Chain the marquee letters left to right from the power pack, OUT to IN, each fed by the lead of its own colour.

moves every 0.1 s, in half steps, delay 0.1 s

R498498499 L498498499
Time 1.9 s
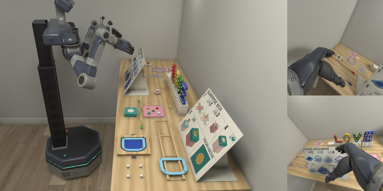C528 R470608630500565576600505496096t515488623i521606624m504606625r487607622l472604602e418642562 L441627784563559449438499421096t515512623i521394624m504394625r487393622l472396602e359667776

R498494499 L498494499
R497484501e500484500 L497484501e500484500
R497468501e499470502 L497468501e499470497
R496456498e502458501 L496456498e500456500
R496446498e504450500 L496446498e504452506
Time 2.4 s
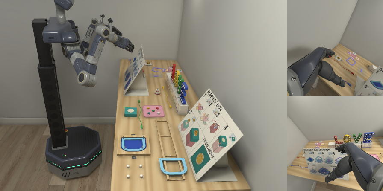C528 R470602630500565576600505496096t515488623i521606624m504606625r487607622l472604602e419636562 L441620784563559449438499421096t515512623i521394624m504394625r487393622l472396602e360661777

R498448499e504450500 L498448499e504452506
R497456501e502458501 L498456499e502458501
R497460501e500460500 L498460499e501460498
R498458499e500460500 L497458501e501460498
R496458498e500460500 L497458501e500458500
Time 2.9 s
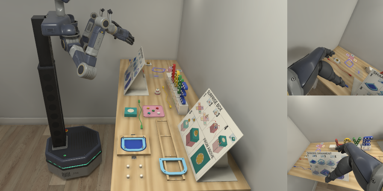C528 R470589630500565576600505496096t515488623i521606624m504606625r487607622l472604602e419623562 L441607785563559450438499421096t515512623i521394624m504394625r487393622l472396602e360648778

R496460498e500462500 L498460499e500460500
R498464499e499466502 L498464499e499464497
R498474499e496474503 L498474499e497472492
hold
hold
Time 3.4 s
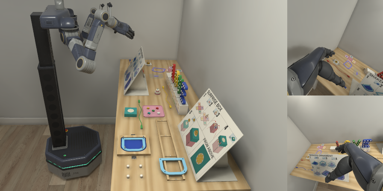C528 R470582630500565576600505496096t515488623i521606624m504606625r487607622l472604602e418616562 L442600784563559449438499422096t515512623i521394624m504394625r487393622l472396602e359640776

hold
hold
hold
R501502512497498501500t500505501i500496501m500495500r500495500l500497502 L497508501505500503500
R509510527492494503500t500512501i500488501m500488500r500488500l500491505 L496524503512502508500
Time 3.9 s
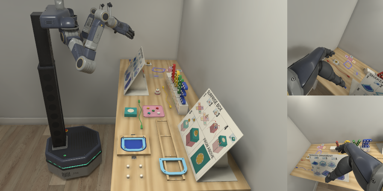C528 R470582631499566575600505496096t515489623i521604625m504605625r487605622l472604603e419615562 L442601785563560450438500421096t515512623i521394624m504394625r487393622l472396602e359641776

R520520548483488503500t500512501i500487501m500488500r500488500 L498550508520502514500
R530528569476484503500t500512500i500489500m500488500r500488500l501491504 L501570512530504520500
R535534585473480504500t500512500i500489500m500488500r500488500l501490503 L500584513537504523500
R536536592470478505500t500505500i500498500m500499500r500494500l500494502e567450545 L500590513542504523500
R536536592469478504500t501519499i500490500m500495500r500495500l500495501e567444554 L498592513542506523500
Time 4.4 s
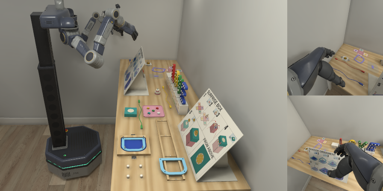C528 R479591650485580558599511511063t515508624i521586626m504587625r488586622l473588609e434606571 L442621788548582469435511425096t515512623i521394624m504394625r487393622l472396602e356646771

R537536590468480502500t500502500i500499500m500499500e564448564 L498592513542506523500
R536538592469478500500t501517498i500490499m500492499l500498500e563452579 L499592511543504522500
R538538593469478500500t499494500i500501500m500497500e556456584 L501592512544504520500
R538538593470478498500i500502500m500499500e550456592 L501588512542504519500e479532444
R538536593470478498500e543456600 L499578511538504517500
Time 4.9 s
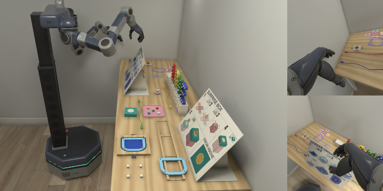C528 R489602674474593527594518528052t515514624i521582626m504582625r488583622l472586609e450592592 L441648794529596504428525436096t515512623i521394624m504394625r487393622l472396602e350655757

R538538593469480495500t500496500 L499556506528502512500
R538536593470480494500 L498532504517502506500
R535534587471480495500 L497514501
R530530578476482495500 L498504499502500501500
R521522556482486495500
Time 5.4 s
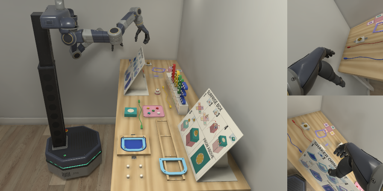C528 R500613697475597495588525539057t515511624i521583626m504583625r488583622l472586609e456584623 L441656795523596518425529441096t515512623i521394624m504394625r487393622l472396602e348659750

R513514531488492496500
R505506512
L497496496
R498500495501500498500
hold
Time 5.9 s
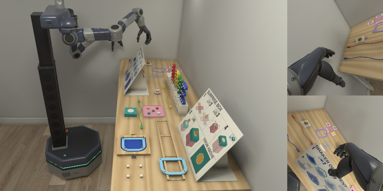C528 R502615702477597489587526541057t515511624i521583626m504583625r488583622l472586609e455583630 L441656795523596518425529441096t515512623i521394624m504394625r487393622l472396602e348659750

R498498499
hold
hold
L497498496
hold
hold
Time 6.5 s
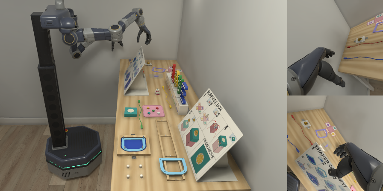C528 R502615702477597489587526541057t515511624i521583626m504583625r488583622l472586609e455583630 L441656795523596518425529441096t515512623i521394624m504394625r487393622l472396602e348659750

L496498498
hold
B501502495
L499498497 B505506481
B510511464
B514515451
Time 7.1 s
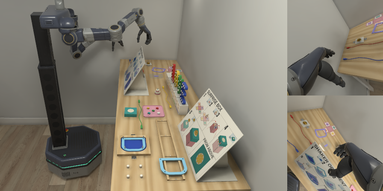C528 R503614697477597490589525538057t515511624i521583626m504583625r488583622l472586609e454583627 L446656793524596517423529444096t515512623i521394624m504394625r487393622l472396602e354659753

B515516446
B514515450
B510511463
B504506482
hold
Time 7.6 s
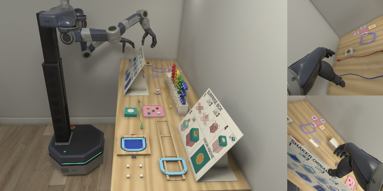C528 R513615680475597494594526522057t515511624i521583626m504583625r488583622l472586609e451583619 L472657784526596512414529458096t515512623i521394624m504394625r487393622l472396602e371659759

hold
hold
hold
hold
hold
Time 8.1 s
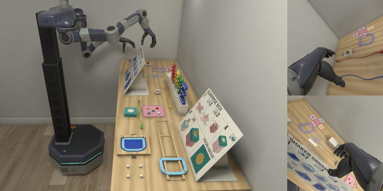C528 R511615680475597494594526522057t515511624i521583626m504583625r488583622l472586609e451583619 L471656784526596513414529458096t515512623i521394624m504394625r487393622l472396602e371659759

hold
hold
hold
R496506496498500504500t500503500i500498500m500498500r500498500l500498500
R492516494498500508500t500511500i500489500m500489500r500489500l500490500
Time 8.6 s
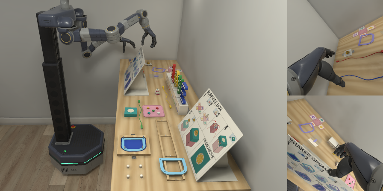C528 R511615680475597494594526522057t515511624i521583626m504583625r488583622l472585609e451583620 L471656784526596513414529458096t515512623i521394624m504394625r487393622l472396602e371659759

R486532493497498514500t500506500i500497500m500499500r500495500l500494500
R479546489496498521500t501519497i500491499m500495499r500495500l500495500
R472554488496500521500t500503500i500495500m500495500r500496500l500496500
R471558487496500516500t500500501m500495500
R469556491497500510500t500498501i500499500m500500501
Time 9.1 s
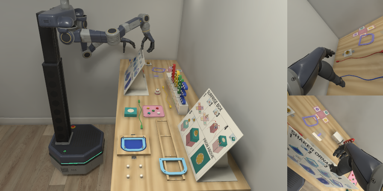C528 R506626678460591491589541522033t515525624i521572625m504574625r488573622l472575609e452589620 L471656784526596513414529458096t515512623i521394624m504394625r487393622l472396602e371659759

R470548494t500499500m500499500
R477534497m500498500e497520483
R486520497e498510490
R492508498e501500498
R496502498e501502503
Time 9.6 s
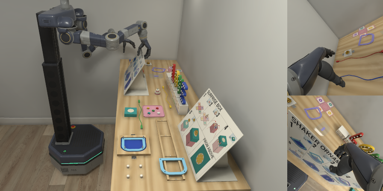C528 R501636677458590490587544521034t515523624i521571625m504572625r488572622l472574609e451594616 L471656784526596513414529458096t515512623i521394624m504394625r487393622l472396602e371659759

Re501498503
hold
hold
hold
hold
R497498496
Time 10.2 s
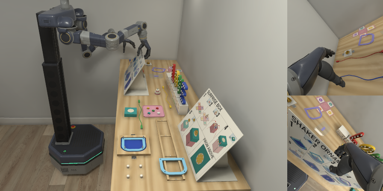C528 R501636677457590490587544521034t515522624i521571625m504571625r488572622l472574609e451594616 L471656784526596513414529458096t515512623i521394624m504394625r487393622l472396602e371659759

R496498496
hold
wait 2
Rt500504500i500495500m500495500r500495500l500495500
hold
Rt500504500i500495500m500495500r500494500l500495500
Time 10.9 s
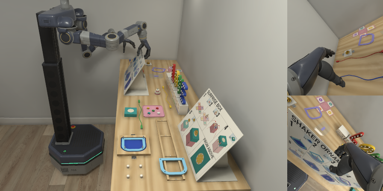C528 R500636676458590490587544521029t515524624i521568625m504569625r488569622l472571609e451594615 L471656784526596513414529458096t515512623i521394624m504394625r487393622l472396602e371659759

Rt500504500i500495500m500495500r500494500l500495500
Ri500495500m500495500r500494500l500494500
Rt500504500i500495500m500495500r500494500l500494500
Rt500504500i500495500m500495500r500494500l500494500
Rt500504500i500495500m500495500r500494500l500494500
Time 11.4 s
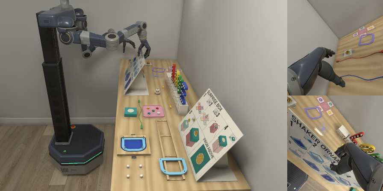C528 R500636676458590490587544521016t515530624i521561625m504561625r488560622l472563610e451594615 L471656784526596513414529458096t515512623i521394624m504394625r487393622l472396602e371659759

Rt500504500i500499500m500495500r500494500l501494500
Rt500504500m500495500r500494500l501494500
Rt500504500m500495500l500495500
Rt500504500i500501500m500500499
Rt500504500
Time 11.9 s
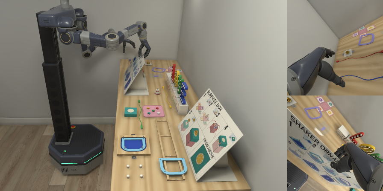C528 R500636676458590490587544521005t515536624i521559626m504554626r487552622l472554610e451594615 L471656784526596513414529458096t515512623i521394624m504394625r487393622l472396602e371659759

Rt500504500m500502500
Rt500505500
Rt500506498i500496499m500499500r500500499l500501500
Rt502521490i499487495m500494497r500498499
Rt505534481i499480492m501489495r501495498
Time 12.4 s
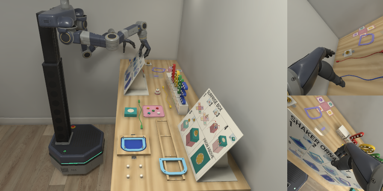C528 R500636676458590490587544522000t515542624i521558625m504556625r487553622l472553610e451594615 L471656784526596513414529458096t515512623i521394624m504394625r487393622l472396602e371659759

Rt505536478i499479490m501488494r501493497
hold
R498496499500500500500i499479490
hold
Rr501495498
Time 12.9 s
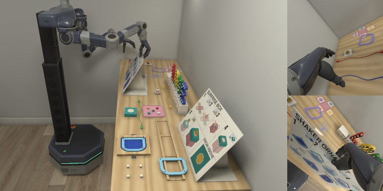C528 R500636676457590490587544522000t516545623i518557625m505555625r487552622l472554610e451594615 L471656784526596513414529458096t515512623i521394624m504394625r487393622l472396602e371659759

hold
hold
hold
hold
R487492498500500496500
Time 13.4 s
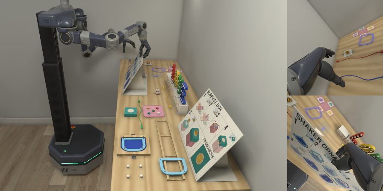C528 R500636676457590490587544522000t516545623i518557625m505555625r487551622l472554610e451594615 L471656784526596513414529458096t515512623i521394624m504394625r487393622l472396602e371659759

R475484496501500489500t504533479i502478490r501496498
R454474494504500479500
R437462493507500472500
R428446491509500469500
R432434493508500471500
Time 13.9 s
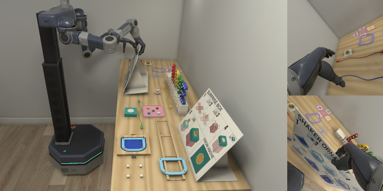C528 R489628675477597495594523523000t518546622i519558625m505555625r488551621l472554610e448596602 L471656784526596512414529458096t515512623i521394624m504394625r487393622l472396602e371659759

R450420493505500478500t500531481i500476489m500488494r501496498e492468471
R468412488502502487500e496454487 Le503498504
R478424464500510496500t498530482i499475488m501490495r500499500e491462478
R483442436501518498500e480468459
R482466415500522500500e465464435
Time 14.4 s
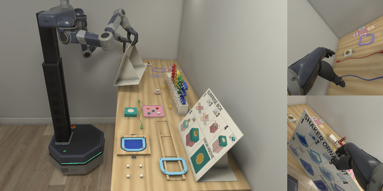C528 R480609668490599498598510517000t521547622i523559626m505553625r488549621l472554610e444587593 L472657784526596512414529458096t515512623i521394624m504394625r487393622l472396602e371659759

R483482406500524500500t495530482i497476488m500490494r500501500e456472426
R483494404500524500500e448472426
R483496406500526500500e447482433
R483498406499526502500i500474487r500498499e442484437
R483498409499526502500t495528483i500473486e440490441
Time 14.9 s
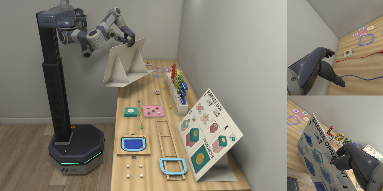C528 R476607642490599501599510493000t520548622i519560626m505552624r488549621l472554610e430580573 L471656783526596513414529458096t515512623i521394624m504394625r487393622l472396602e371659759

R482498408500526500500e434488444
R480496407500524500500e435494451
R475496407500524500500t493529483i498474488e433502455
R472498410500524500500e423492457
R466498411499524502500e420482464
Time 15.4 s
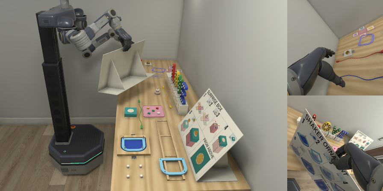C528 R471607616491600504595510470000t519547622i521559626m505553625r488549620l472554610e410579559 L471656783526596513414529458096t515512623i521394624m504394625r487393622l472396602e371659759

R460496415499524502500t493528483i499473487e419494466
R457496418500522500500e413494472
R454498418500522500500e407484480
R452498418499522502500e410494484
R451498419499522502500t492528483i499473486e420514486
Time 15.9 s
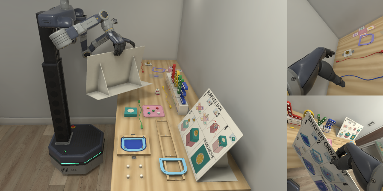C528 R459607593491599506586511450000t519547622i520560626m505553625r488548620l472554610e385576552 L471656783526596513414529458096t515512623i521394624m504394625r487393622l472396602e371659759

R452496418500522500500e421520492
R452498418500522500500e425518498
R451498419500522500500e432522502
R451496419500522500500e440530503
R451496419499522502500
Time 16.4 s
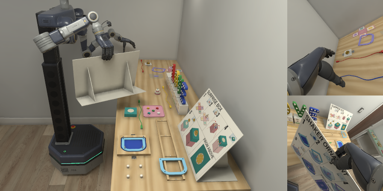C528 R446607570493599508574511433000t519547622i521559626m505554625r488549621l472554610e365583552 L471656783526596513414529458096t515512623i521394624m504394625r487393622l472396602e371659759

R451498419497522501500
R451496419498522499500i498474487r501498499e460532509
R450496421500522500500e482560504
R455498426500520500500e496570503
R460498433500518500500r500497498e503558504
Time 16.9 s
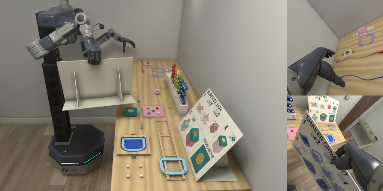C528 R434607548494599509558511420000t519547622i521559626m505553625r488548620l472554610e356596554 L471656783526596513414529458096t515512623i521394624m504394625r487393622l472396602e371659759

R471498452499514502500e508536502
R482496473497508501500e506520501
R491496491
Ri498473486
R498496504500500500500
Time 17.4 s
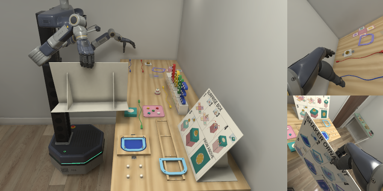C528 R429607540494599509553510416000t519547622i521559626m505553624r488548620l472554610e357602555 L471656783526596513414529458096t515512623i521394624m504394625r487393622l472396602e371659759

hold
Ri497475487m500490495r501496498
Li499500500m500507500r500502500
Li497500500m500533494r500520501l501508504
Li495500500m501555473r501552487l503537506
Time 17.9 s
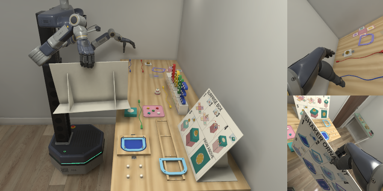C528 R430607540494599509553511416000t519546622i521559626m505553625r488548620l472554610e357602554 L471656783526596513414529458096t515512623i520394624m504408625r487400622l472398603e371659759

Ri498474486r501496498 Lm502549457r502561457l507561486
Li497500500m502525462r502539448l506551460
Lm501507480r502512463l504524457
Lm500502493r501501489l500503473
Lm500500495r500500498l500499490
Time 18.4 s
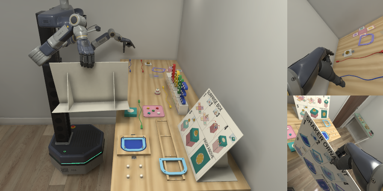C528 R430607540494599509553511416000t519547622i521559625m505553625r488548620l472554610e357601554 L471656783526596513414529458071t515512623i515395624m506457578r490460569l479462564e371659759

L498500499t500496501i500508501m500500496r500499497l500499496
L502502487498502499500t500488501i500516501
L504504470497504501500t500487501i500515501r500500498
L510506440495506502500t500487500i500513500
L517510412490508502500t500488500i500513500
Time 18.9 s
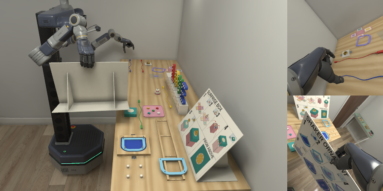C528 R430607540494599509553511416000t519547622i521559625m505553625r488548620l472554610e357601554 L473657776526596510413528459048t515498624i515413625m506457574r490460566l478461560e372660758

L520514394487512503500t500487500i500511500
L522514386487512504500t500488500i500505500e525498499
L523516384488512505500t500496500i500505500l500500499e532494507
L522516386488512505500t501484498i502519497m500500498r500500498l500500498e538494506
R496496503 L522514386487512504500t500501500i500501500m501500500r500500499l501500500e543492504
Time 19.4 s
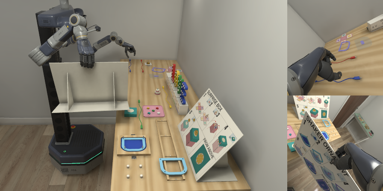C528 R430607540494599509553511416000t519547622i521559625m505553625r488548620l472554610e357602554 L479661744522597496408520466023t515481624i516430625m506457574r490460566l478461559e380659757

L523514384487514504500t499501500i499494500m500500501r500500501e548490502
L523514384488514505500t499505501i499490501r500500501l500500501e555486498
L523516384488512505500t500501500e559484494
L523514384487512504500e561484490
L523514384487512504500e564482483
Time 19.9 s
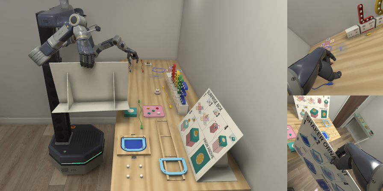C528 R430607540494599509553511416000t519547622i521559625m505553625r488548620l472554610e357602555 L486666711516597483404511476027t515482624i515424625m506457574r490460566l478461560e396655756

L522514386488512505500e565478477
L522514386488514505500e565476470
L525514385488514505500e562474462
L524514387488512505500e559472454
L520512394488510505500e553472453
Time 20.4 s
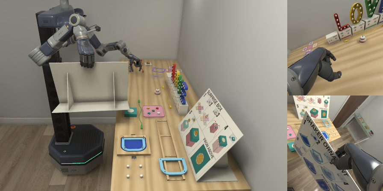C528 R430607540494599509553511416000t519547622i521559625m505553625r488548620l472554610e357601554 L493670678507596472401503487027t515482624i515424625m506457574r490460566l478461560e414648746

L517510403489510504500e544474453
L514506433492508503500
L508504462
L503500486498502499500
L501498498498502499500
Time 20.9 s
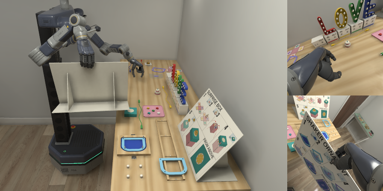C528 R430607540494599509553511416000t519547622i521559625m505553625r488548620l472554610e357601555 L496672660502594467400500493027t515482624i515424625m506457574r490460566l478461560e421643737

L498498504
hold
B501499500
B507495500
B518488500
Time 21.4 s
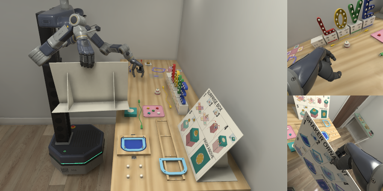C528 R430607540495599509553510416000t519547622i521559625m505553625r488548620l472554610e358601554 L497672660503594466400500493027t515482624i515424625m506457574r490460566l478461560e422643737

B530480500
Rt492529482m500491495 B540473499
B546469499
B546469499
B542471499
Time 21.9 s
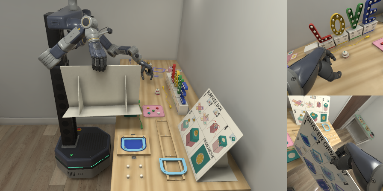C528 R454608526494599509552511415000t519547622i521559625m505553625r488547620l472554610e380601541 L520673646502594466400500493027t515482624i515424625m506457574r490460566l478461560e445643724

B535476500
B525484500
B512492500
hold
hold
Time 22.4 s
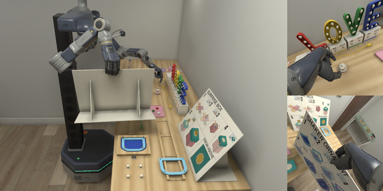C528 R465607519494599509552511415000t519547622i521559625m505553625r488547620l472554610e391601534 L532672639502594466400500493027t515482624i515424625m506457574r490460566l478461560e456644717

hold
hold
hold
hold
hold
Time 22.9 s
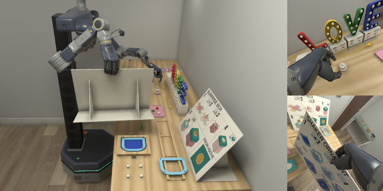C528 R465608519494599509552511415000t519547622i521559625m505553625r488547620l472554610e392601534 L531672639502594466400500493027t515482624i515424625m506457574r490460566l478461560e456643717

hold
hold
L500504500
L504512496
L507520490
